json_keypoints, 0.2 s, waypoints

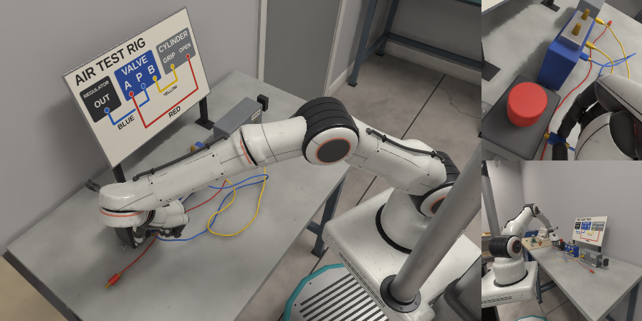R 394 586 54, 8 25 -97, 37 -91 -21, 0, tips 25 50 155, 27 78 157, 10 64 89, -15 61 80, -31 59 72. Base. Camera -209 670 957, 58 -34 -74, -51 -86 0
{"arm": {"points": [384.6, 555.9, 169.5, 390.0, 594.8, 55.7, 397.3, 576.6, 51.6], "thumb": [24.9, 50.3, 155.0], "index": [26.7, 78.2, 157.3], "middle": [9.6, 64.3, 89.1], "ring": [-14.8, 61.0, 79.6], "little": [-31.3, 59.0, 72.1]}, "base": [0.0, 0.0, 0.000]}

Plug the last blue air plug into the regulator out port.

{"arm": {"points": [388.3, 558.1, 169.5, 393.8, 597.2, 55.7, 401.1, 579.1, 51.6], "thumb": [27.4, 69.5, 144.9], "index": [29.9, 59.8, 145.7], "middle": [9.7, 64.3, 89.0], "ring": [-14.6, 60.8, 79.6], "little": [-30.5, 59.0, 72.0]}, "base": [-0.1, -0.1, 0.000]}
